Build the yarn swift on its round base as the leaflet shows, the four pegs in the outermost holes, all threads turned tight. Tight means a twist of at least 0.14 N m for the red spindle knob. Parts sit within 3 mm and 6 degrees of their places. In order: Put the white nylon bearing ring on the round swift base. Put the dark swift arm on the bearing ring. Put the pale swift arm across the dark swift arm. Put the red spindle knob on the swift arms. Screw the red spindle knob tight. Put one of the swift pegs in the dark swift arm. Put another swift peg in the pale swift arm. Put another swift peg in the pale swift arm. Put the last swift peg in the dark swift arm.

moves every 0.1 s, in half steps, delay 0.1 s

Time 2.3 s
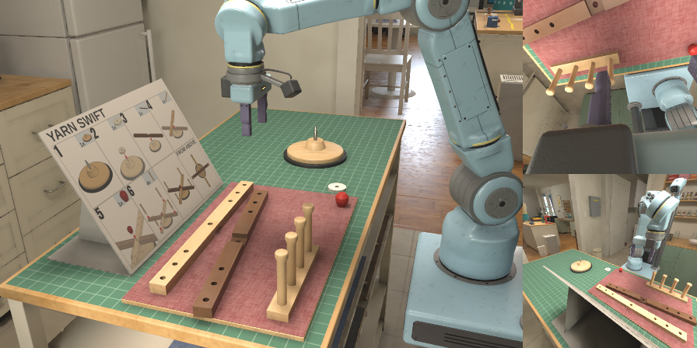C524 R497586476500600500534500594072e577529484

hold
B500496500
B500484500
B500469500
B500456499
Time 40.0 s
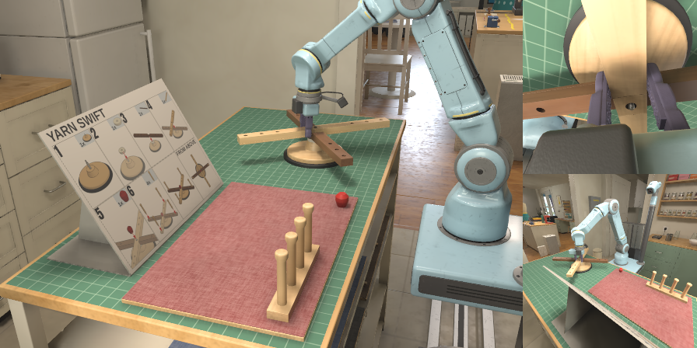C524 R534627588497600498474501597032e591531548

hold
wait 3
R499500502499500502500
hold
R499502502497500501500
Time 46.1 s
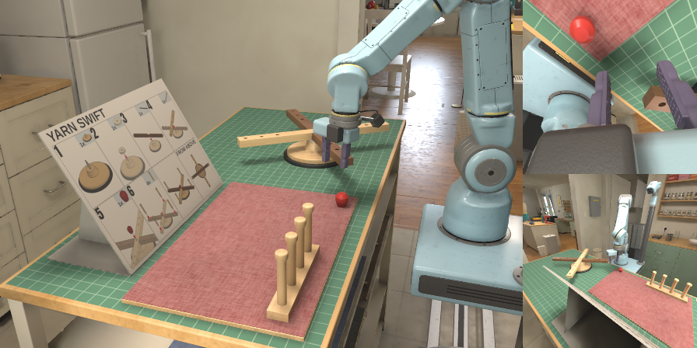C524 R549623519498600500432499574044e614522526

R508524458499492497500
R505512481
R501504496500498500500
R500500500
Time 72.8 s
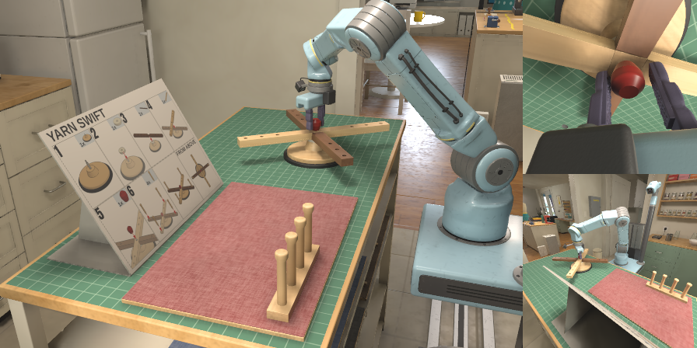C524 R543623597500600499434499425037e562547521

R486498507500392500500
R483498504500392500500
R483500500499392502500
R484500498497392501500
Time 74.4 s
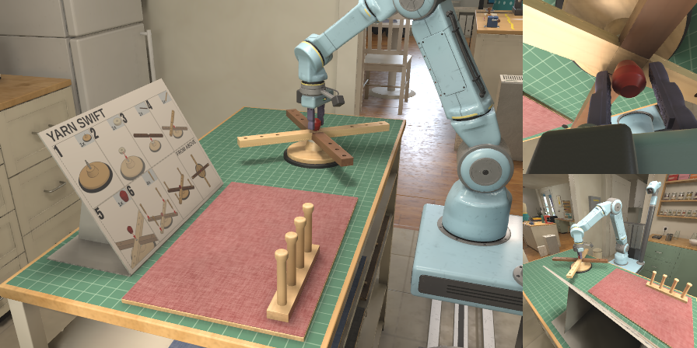C524 R538622590500600499552500585037e589531543

R517500496500392500500
R517500500499394502500
R514500503497398501500
R515500506500400500500
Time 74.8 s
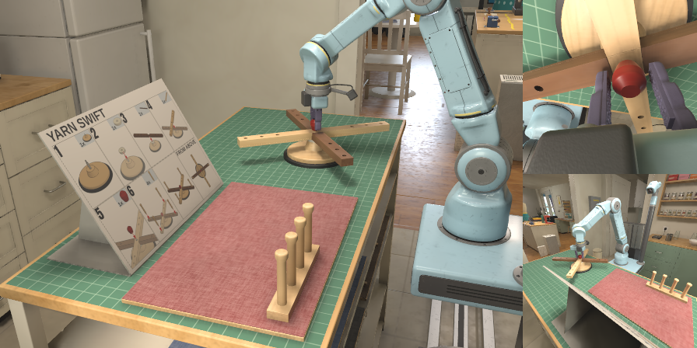C524 R542622590500600499473501596037e595529546

R512500509500402500500e510498506
R511498511500402500500
R507500514500400500500
R507500516499402502500
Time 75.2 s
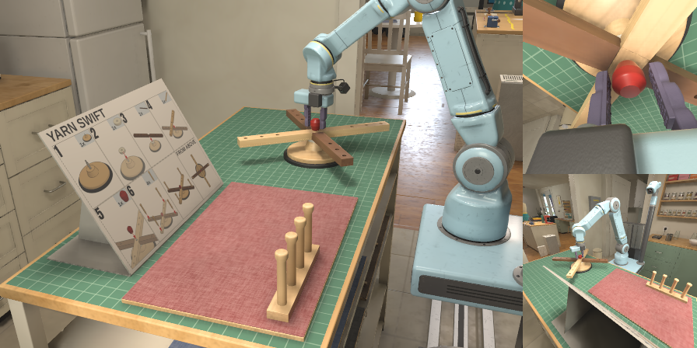C524 R544622591501600500415501552037e597529548

R503500514499408502500
R498500510500428500500
R496500505500452500482
R497502503498476499500
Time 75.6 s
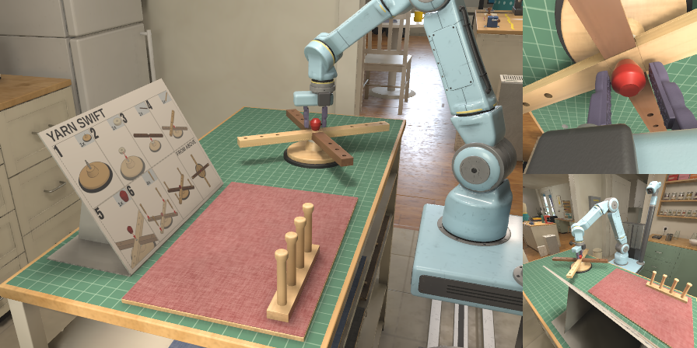C524 R544622594500600500400500493037e599529551

R499500502
R500500500500500500500
hold
hold
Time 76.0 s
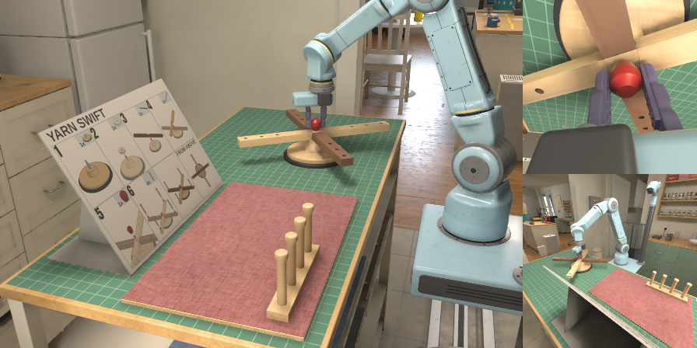C524 R544622594500600499401500487028e599529552

R500500500500508500500
R501500496500528500500
R500500494500552500500
R499500491500578500500
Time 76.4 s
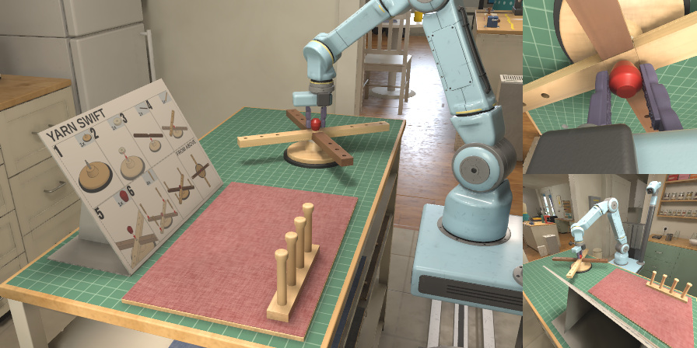C524 R544622594500600499400500501028e599529552

R495500490500594500500
R494500489501600498500
R493500491501600498500
R490500492501602498500
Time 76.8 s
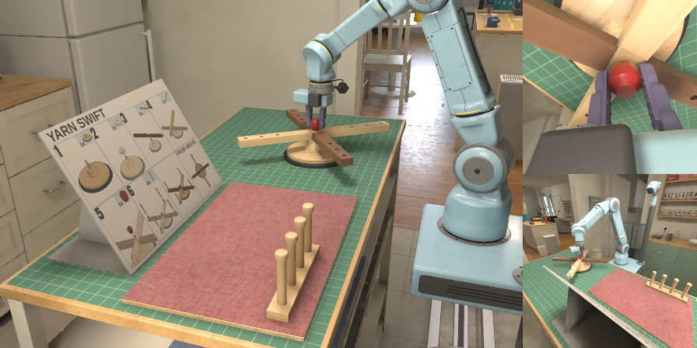C524 R543622591500600499424501565028e597529549

R490500494501604498500
R488500497500604500500
R487500499500604500500
R487500501501606498500
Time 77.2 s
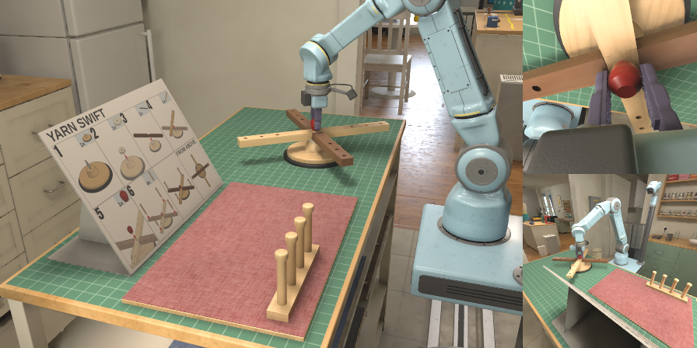C524 R541622590500600499493501600028e594529546

R488500504501610498500
R489500506500608500500e472508483
R490500509500608500500
R492500510501608498500
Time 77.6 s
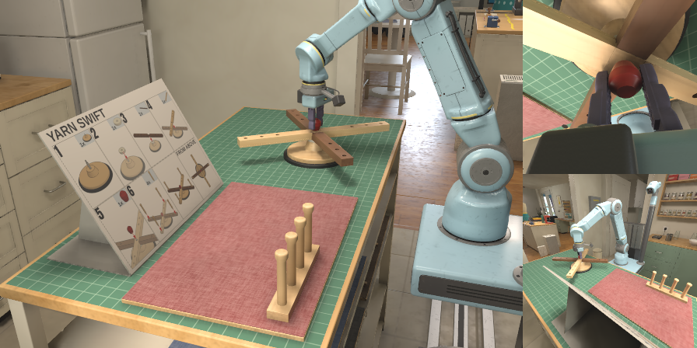C524 R538622591500600499568501573028e589531543

R493500512501610498500
R497500512501610498500
R499500513501610498500
R504500512501610498500
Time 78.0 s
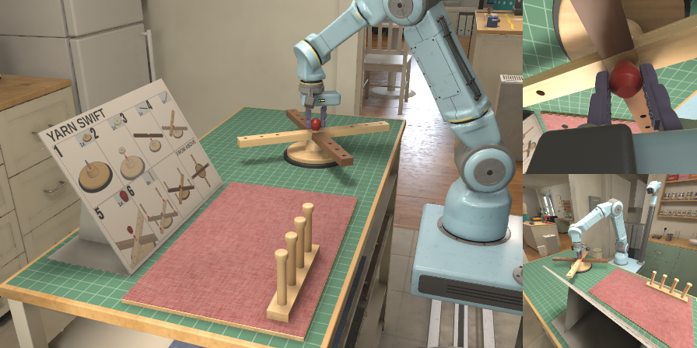C524 R537623594500600499600500499028e584533539

R506500513501610498500
R509500510501610498500
R510500508501608498500e465518473
R510502506499610497500
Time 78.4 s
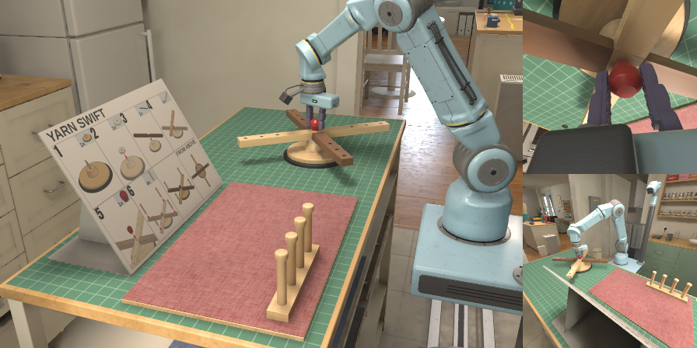C524 R538623596500600500565500424028e578535535

R512502503499608497500
R513502501500608500500
R514502497500608500500
R513502494500610500500
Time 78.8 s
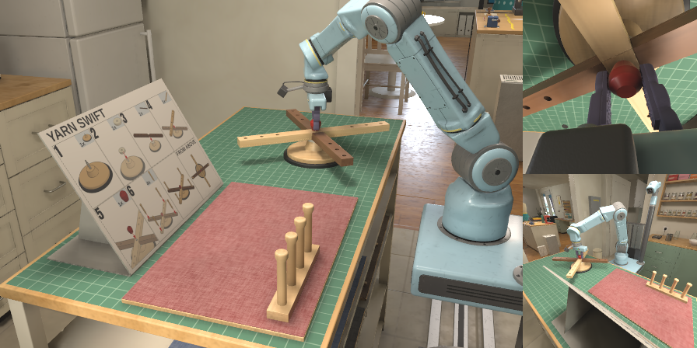C524 R541623597500600500488500401028e571540529

R512502492501610498500
R510502491501590498500
R505502493500564500500
R502500494500538500500
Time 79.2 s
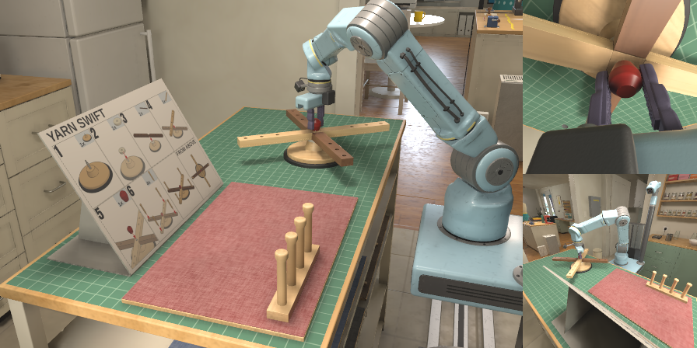C524 R543623596500600499425500434028e562546521

hold
hold
R500500500500500500500
hold
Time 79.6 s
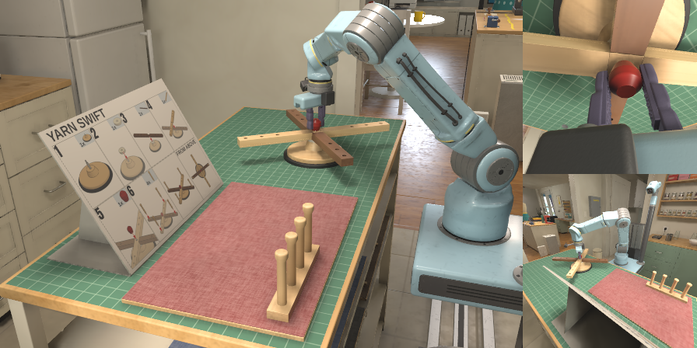C524 R543623596500600500418500443028e560548520

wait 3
R500500500500500500510
R500500500500500500509
hold
hold
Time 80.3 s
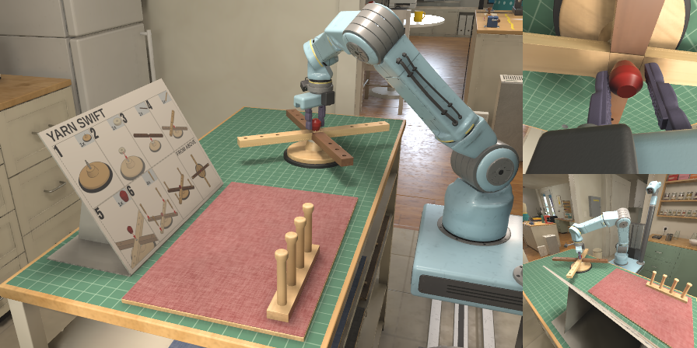C524 R543623596500600500417500444037e560548520

R499500502500486500500
R500500504500466500500
R497500507500440500500
R492500510500414500500
